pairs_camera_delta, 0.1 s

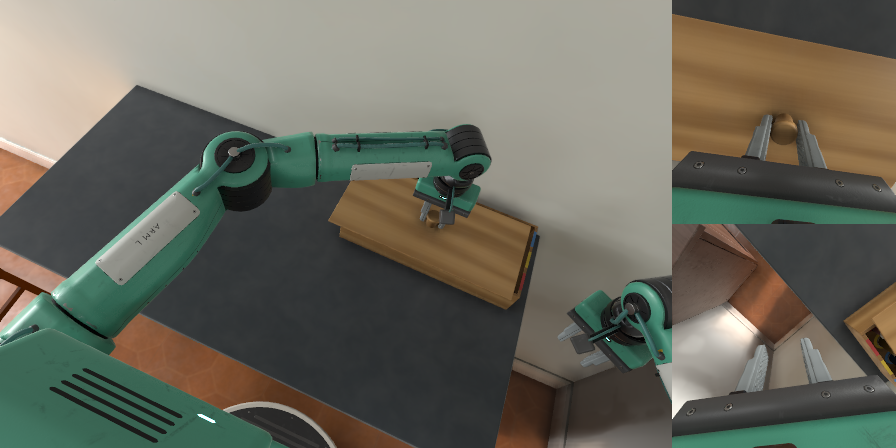R 416 212 730, -6 52 85, -54 -73 41, 41. L 204 -12 885, -5 51 86, -90 -39 18, 30. Base. Camera 1706, 5 -52 -85

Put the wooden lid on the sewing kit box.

R: position x=-1 y=+0 z=-1 | L: position x=-1 y=+0 z=-2 grip=-10 | base forward=+3 left=-3 turn_left=+0.0
